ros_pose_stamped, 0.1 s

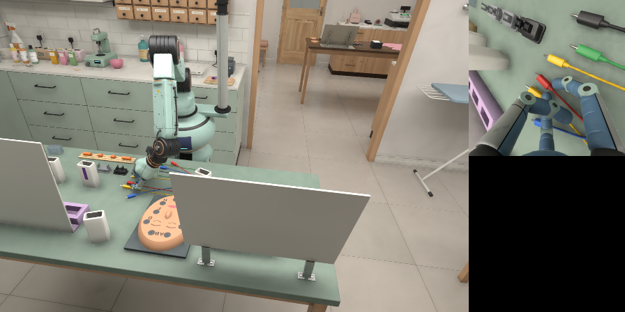R 449 -67 18, -8 -64 -77, 10 76 -64, 26, tips 0 28 103, 16 9 145, -15 8 146. Base. Camera 1332 417 755, -84 -8 -54, -12 99 4
pose: {position: {x: 0.4486, y: -0.0669, z: 0.0178}, orientation: {x: -0.061, y: -0.938, z: 0.341, w: 0.021}}
gripper: {position: 0.0262}
thumb: {thumb_x: 0.0000, thumb_y: 0.0280, thumb_z: 0.1025}
index: {index_x: 0.0158, index_y: 0.0090, index_z: 0.1451}
middle: {middle_x: -0.0151, middle_y: 0.0081, middle_z: 0.1458}
base: {forward: 0.0000, left: 0.0000, turn_left: 0.000}

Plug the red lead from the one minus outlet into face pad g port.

pose: {position: {x: 0.4483, y: -0.0674, z: 0.0156}, orientation: {x: -0.061, y: -0.938, z: 0.342, w: 0.022}}
gripper: {position: 0.0241}
thumb: {thumb_x: 0.0000, thumb_y: 0.0278, thumb_z: 0.1017}
index: {index_x: 0.0058, index_y: 0.0060, index_z: 0.1461}
middle: {middle_x: -0.0071, middle_y: 0.0071, middle_z: 0.1478}
base: {forward: -0.0001, left: 0.0001, turn_left: 0.000}
